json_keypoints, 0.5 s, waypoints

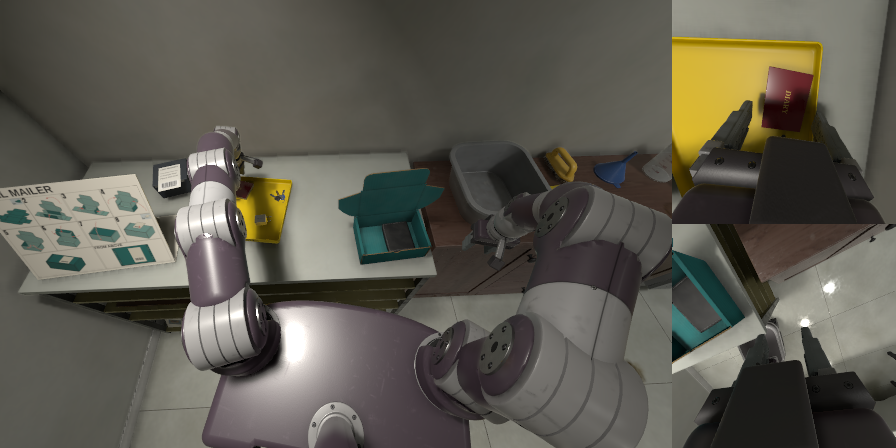R 396 -327 1002, 15 -1 -99, -5 -100 0, 48. L 585 473 916, 6 24 -97, 99 -11 3, 86. Base. Head 9 59. Camera 10 11 1675, 51 8 -86, 15 -99 0
{"right": {"points": [378.7, -325.3, 1120.6, 397.8, -292.4, 1001.8, 394.7, -360.6, 1002.0]}, "left": {"points": [578.3, 444.3, 1032.7, 638.0, 466.9, 918.1, 532.6, 478.5, 914.6]}, "base": [0.0, 0.0, 0.000], "head": [0.152, 1.028]}

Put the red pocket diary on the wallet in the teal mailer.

{"right": {"points": [378.0, -326.0, 1120.7, 397.1, -293.0, 1001.9, 394.0, -361.2, 1002.0]}, "left": {"points": [578.5, 444.8, 988.1, 638.6, 467.4, 873.7, 533.3, 479.0, 869.7]}}
